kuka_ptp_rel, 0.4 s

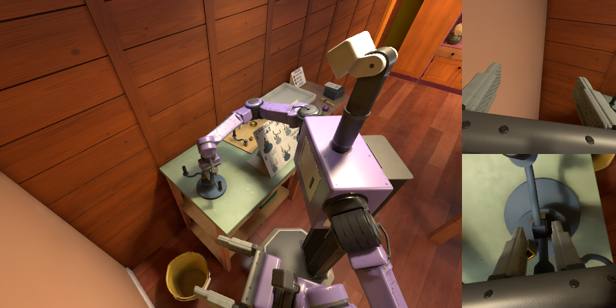R joints 72 44 100 97 43 108 -105, 516 -180 143, -1 0 -100, 85 53 -1, 34. L joints 145 120 77 138 80 55 -17, 433 363 546, 94 -34 -7, -35 -93 -13, 94. Torso joints 835. Base. Camera 380 496 1001, 3 -69 -72, -100 -1 -4

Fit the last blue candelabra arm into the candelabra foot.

R: PTP_REL {A1 7.14, A2 7.80, A3 0.76, A4 6.79, A5 3.74, A6 6.66, A7 -7.47}
L: PTP_REL {A1 0.11, A2 -0.45, A3 0.24, A4 -0.10, A5 -0.13, A6 0.21, A7 0.39}
SET_torso({t1 -2.1})
